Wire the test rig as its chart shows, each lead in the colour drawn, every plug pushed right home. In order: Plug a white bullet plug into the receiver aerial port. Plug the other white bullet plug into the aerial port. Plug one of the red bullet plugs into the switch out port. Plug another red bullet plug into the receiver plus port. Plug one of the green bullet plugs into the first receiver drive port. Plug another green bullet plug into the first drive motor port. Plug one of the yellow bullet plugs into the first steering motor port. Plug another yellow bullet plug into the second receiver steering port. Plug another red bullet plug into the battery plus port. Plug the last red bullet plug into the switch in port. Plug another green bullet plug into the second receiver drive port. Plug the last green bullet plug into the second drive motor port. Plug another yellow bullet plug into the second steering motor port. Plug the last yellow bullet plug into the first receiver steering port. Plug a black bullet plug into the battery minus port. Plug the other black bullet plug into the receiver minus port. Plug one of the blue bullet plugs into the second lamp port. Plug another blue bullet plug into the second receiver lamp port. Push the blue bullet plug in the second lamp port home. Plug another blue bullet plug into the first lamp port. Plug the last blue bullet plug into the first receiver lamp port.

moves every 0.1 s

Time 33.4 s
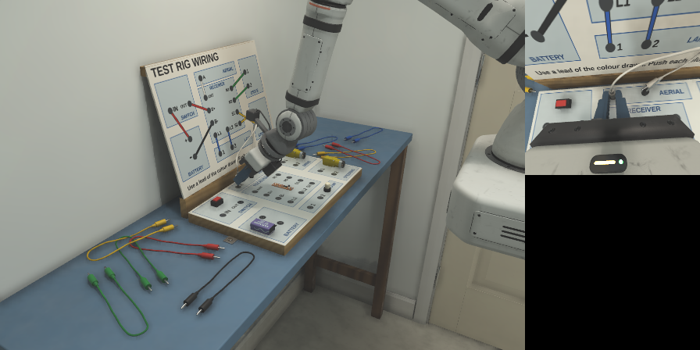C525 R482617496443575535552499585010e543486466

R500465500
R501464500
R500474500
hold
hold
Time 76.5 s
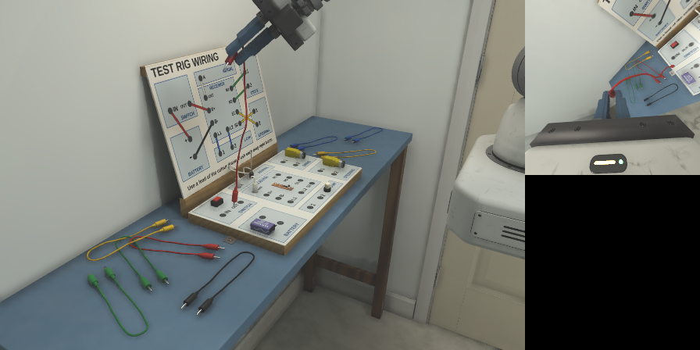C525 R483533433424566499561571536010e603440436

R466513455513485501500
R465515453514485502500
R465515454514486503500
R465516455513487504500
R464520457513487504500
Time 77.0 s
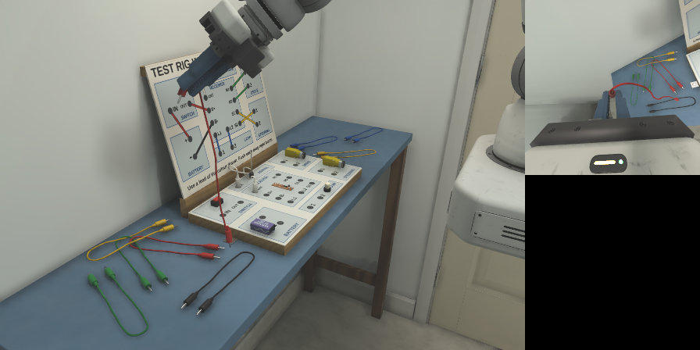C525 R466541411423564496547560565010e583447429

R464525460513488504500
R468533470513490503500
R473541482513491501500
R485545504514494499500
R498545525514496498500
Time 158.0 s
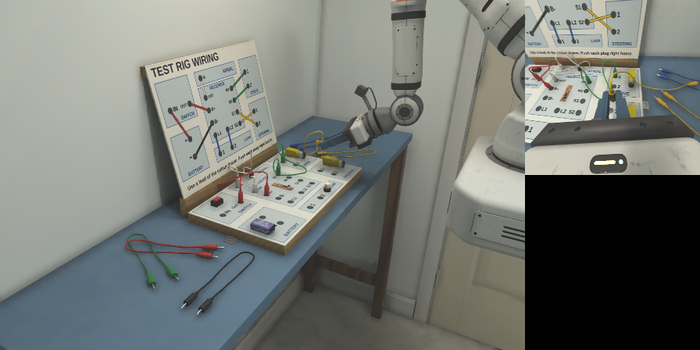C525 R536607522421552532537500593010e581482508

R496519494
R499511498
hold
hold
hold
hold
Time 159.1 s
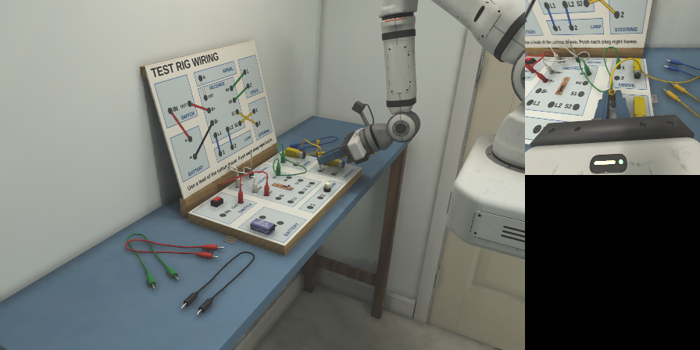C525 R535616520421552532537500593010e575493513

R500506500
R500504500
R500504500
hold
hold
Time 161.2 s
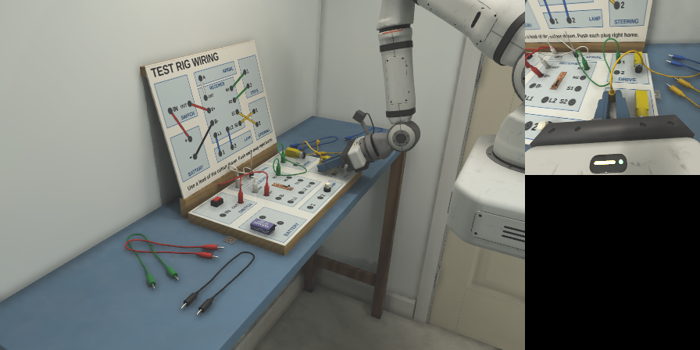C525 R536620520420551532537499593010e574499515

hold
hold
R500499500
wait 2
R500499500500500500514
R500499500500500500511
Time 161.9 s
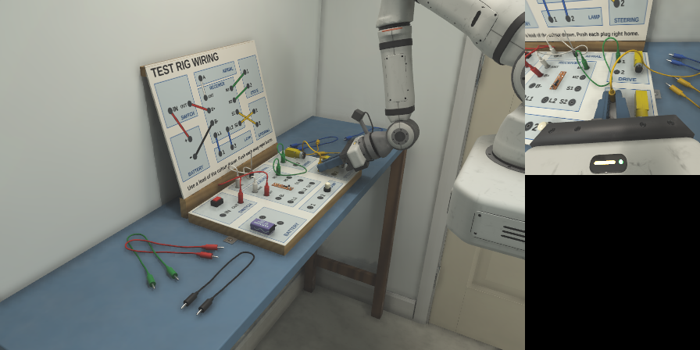C525 R536620520421552532537500593012e574498514

hold
hold
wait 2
R503495499
R508486496
R511472495502498499500
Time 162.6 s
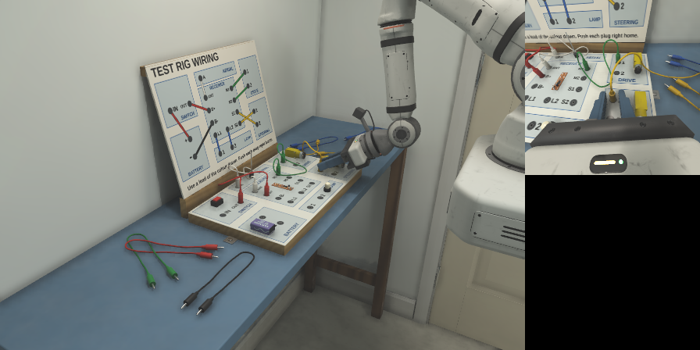C525 R537618520421552532537500593021e575496514

R509459497506496496500
R505457499510492493500
R502465500512490490500
R501475503513489489500
R500480505513488489500
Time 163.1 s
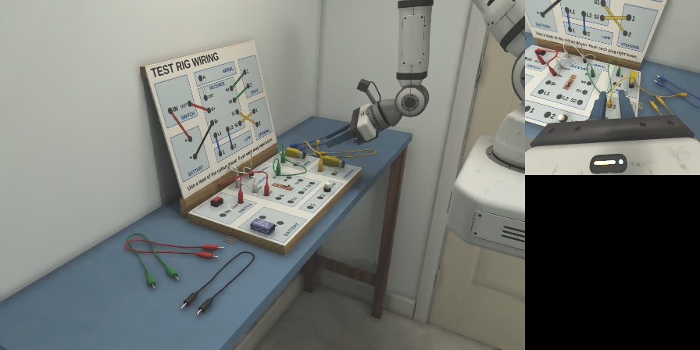C525 R540601519424557530523480595021e583474503

R500483506513488488500
R500484507512489488500
R499486510512489488500
R499488513512489488500
R500490515513489488500
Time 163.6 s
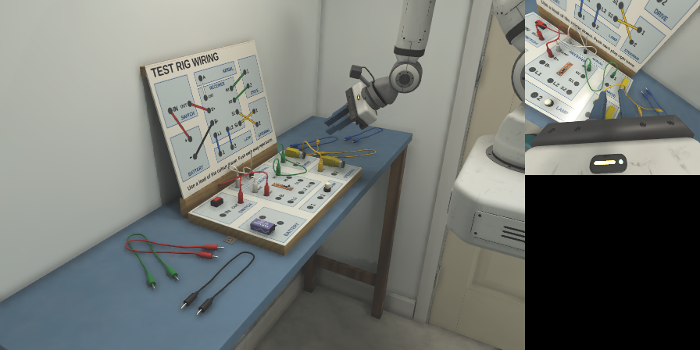C525 R539593524431566528497458591021e589463493

R500493516512490487500
R500495517512490487500
R499496518511490487500
R500497518511489486500
R500497518510489486500
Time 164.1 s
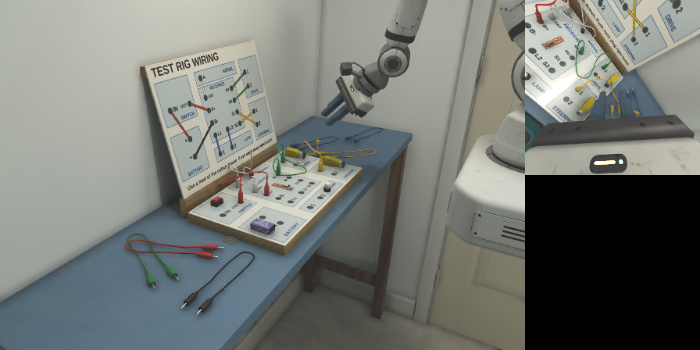C525 R540591532441575531470445578021e590459488

R500498517510489485500
R500499518510489485500
R499500518509489485500
R500500518508489485500
R500499518508490485500
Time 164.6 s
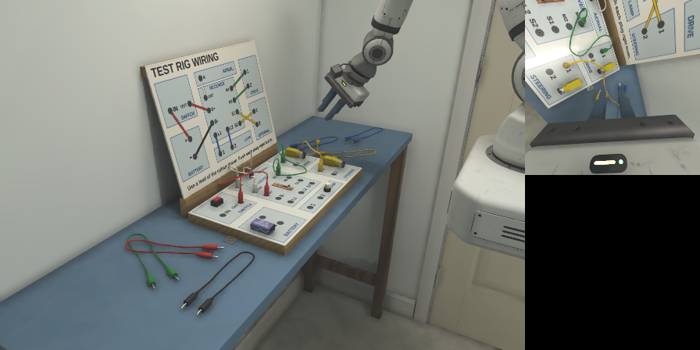C525 R540590541456583533442445560021e589458487

R500499518508490485500
R500500517508489484500
R500501518507489484500
R500501518507489484500
R500500519506490484500
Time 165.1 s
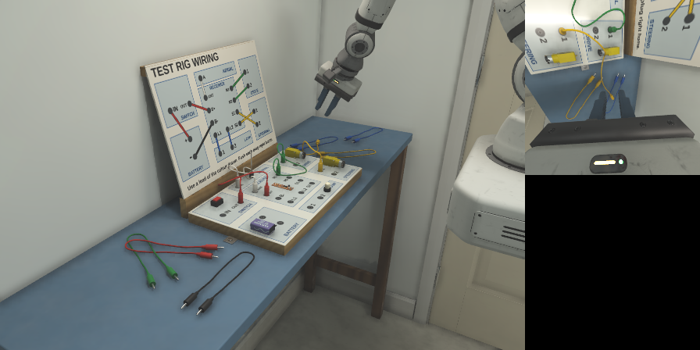C525 R540591550473589537419458541021e586460487

R500500519506490483500
R500501519506490483500
R500502519505490483500
R500504520505490482500
R499508522504491483500
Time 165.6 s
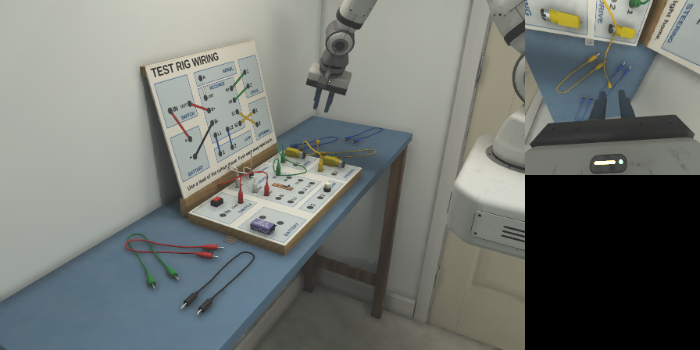C525 R540592560493591542404482522021e580465490

R500513524503492484500
R500516522502495488500
R500515516501497492500
R500511509
R500505504500500499500
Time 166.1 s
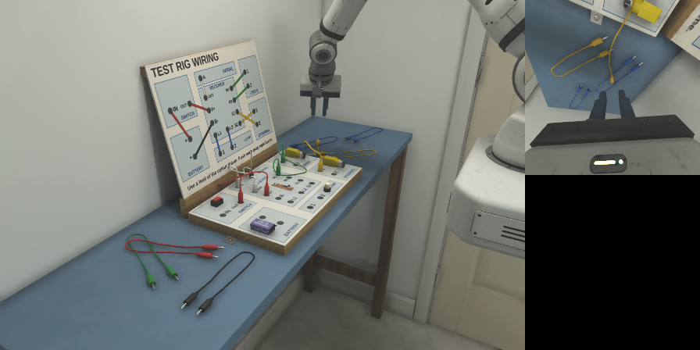C525 R540598569506590544401500514021e574474497

hold
hold
hold
R501505504502500500500
R502511508504500500500
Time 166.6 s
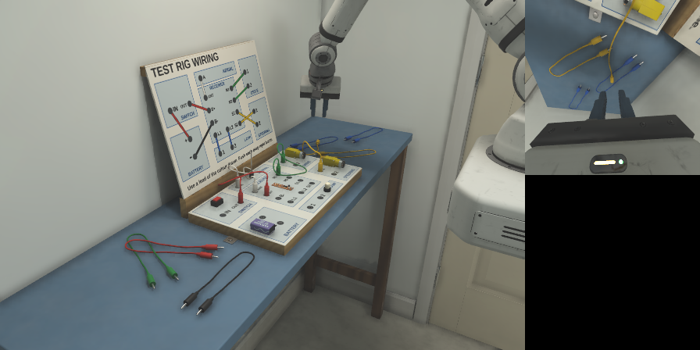C525 R540600570506589545401500514021e574475497

R502515511506501499500
R502514511508501499500
R502513511510501498500
R503514510510501498500
R502515512512501498500
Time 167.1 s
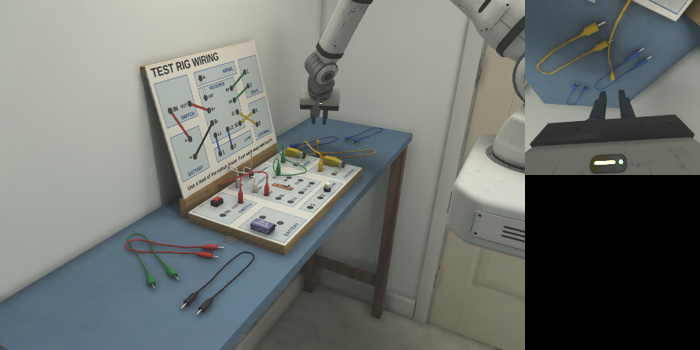C525 R542607575510581557401501516021e570482501

R503517513513501498500
R503521516516502498500
R504524519518502498500
R503529520516501498500
R503531519511501498500
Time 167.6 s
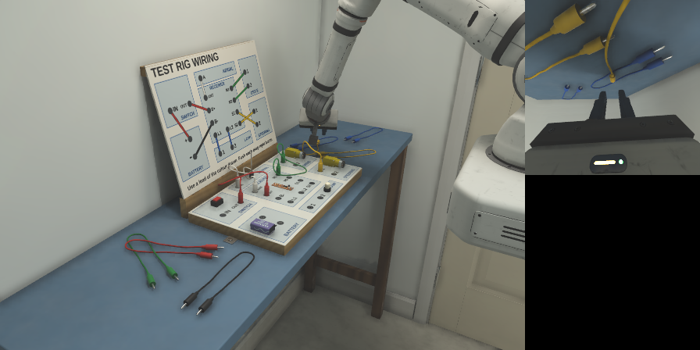C525 R543619584514564576402500518021e563497506

R503527514
R503520508
R502513503
R501509500
hold
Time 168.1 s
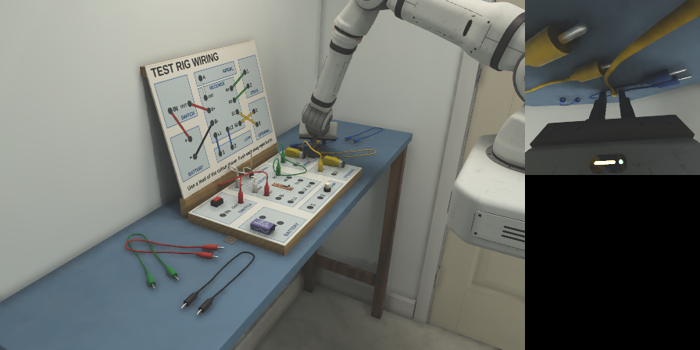C525 R544627587515561578402500518022e561508510

hold
hold
hold
hold
hold
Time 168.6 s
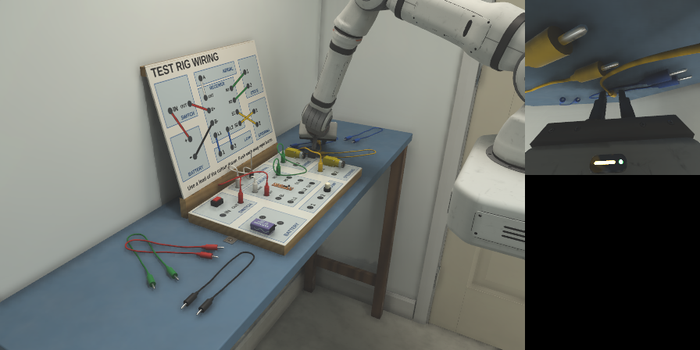C525 R544627587515561578402500518022e561508510

hold
hold
R500503500499500501478
hold
hold
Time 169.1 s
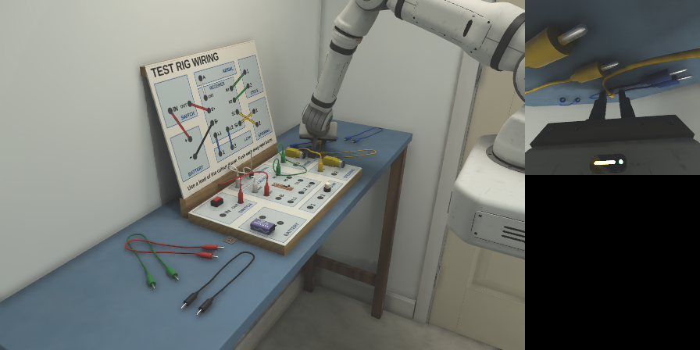C525 R544627587515561578402500519021e561508510

hold
hold
hold
hold
hold
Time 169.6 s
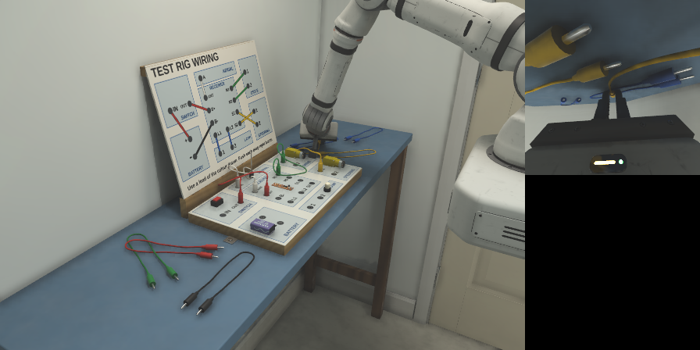C525 R544627587515561578402500519011e561508510

R498502500
R498498500
R498492500
R498483500500499500500
R500475499
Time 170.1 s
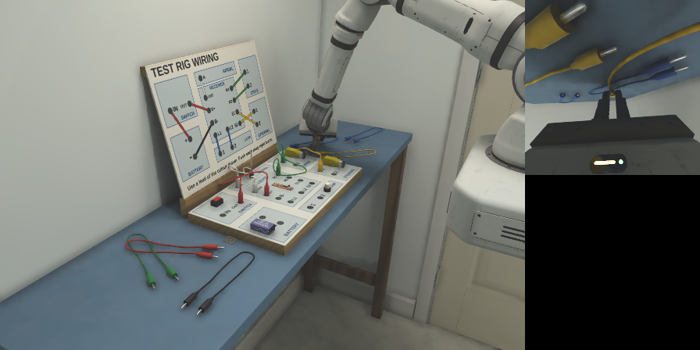C525 R544623587514561578402500518010e562505509

R500472499
R500474500
R500484500
hold
hold
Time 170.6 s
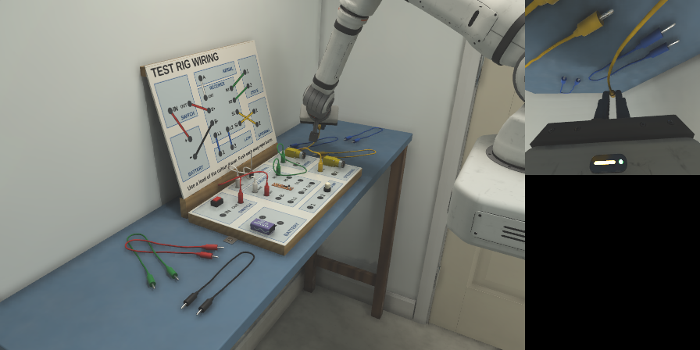C525 R544614587514561578402500518010e564497507

R500498500
R500489496499500501500
R499479491499501503500
R498467484496503509500
R497462480494506514500
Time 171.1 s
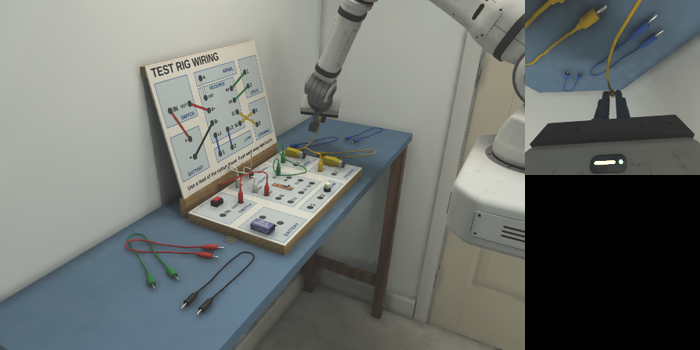C525 R543605583511565576402493520010e566489503

R497468481493506514500
R498480485494505511500
R498489489495504509500
R499490490495505509500
R499491488495504509500
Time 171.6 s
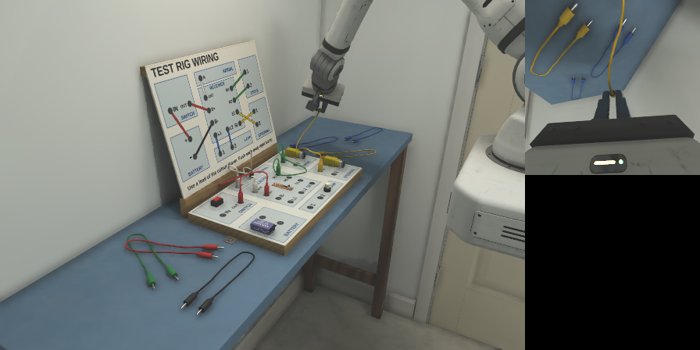C525 R542596576505573568408477531010e572476497

R498492488495504508500
R498494488494504508500
R498493488494504508500
R499494486494504508500
R498495486495504508500
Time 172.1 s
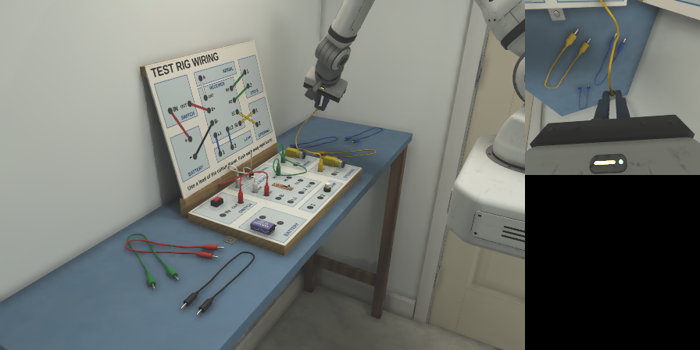C525 R541593569498579561414468539010e575470493

R498497486494504508500
R498497486494504508500
R499497486494505508500
R498497486494505508500
R498498486494504508500
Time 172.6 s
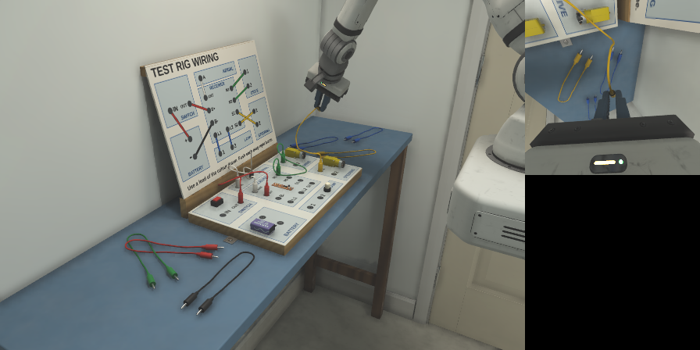C525 R540592562491584554423460549010e578466490

R498499485494504509500
R497499481491506511500
R496499475489508513500
R496499472488509514500
R497500471487509514500
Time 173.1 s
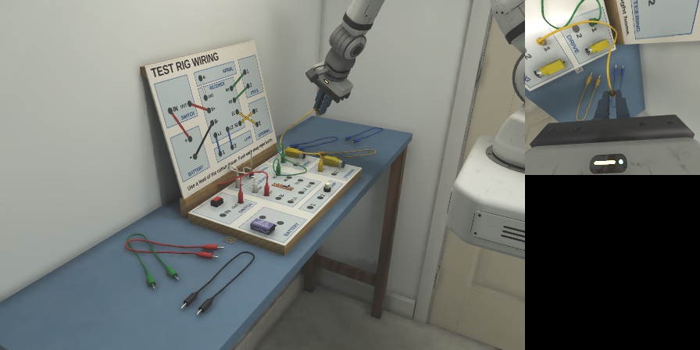C525 R538591551479588542439455565010e582462487

R497501472487509514500
R496501473487510514500
R496501472487510514500
R496500472488510513500
R497500477489508511500
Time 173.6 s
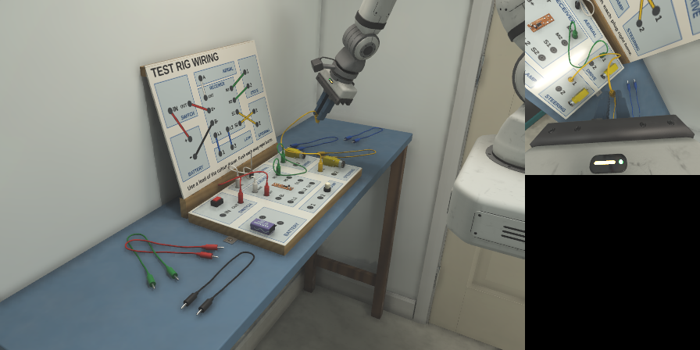C525 R535591538464589528462459583010e585459484

R498501481491506509500
R498501485493505507500
R498500486494505507500
R498500485493505506500
R498500485493505506500
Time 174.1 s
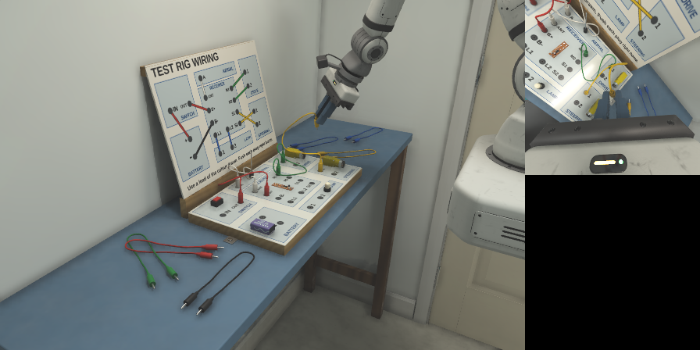C525 R534591530455587521475465590010e587458484

R498500486493505506500
R498500486493506507500
R498500485493506507500
R498500485493506506500
R498501485493505506500
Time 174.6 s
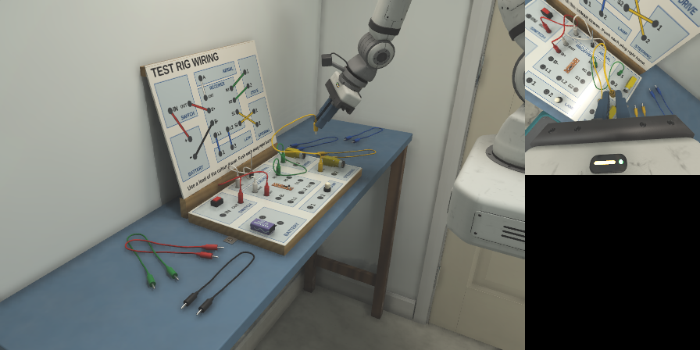C525 R533591523447584516488474596010e587457483

R498501485493505506500
R498502483492505506500
R497503481492506506500
R497504479492506506500
R497505478491505505500
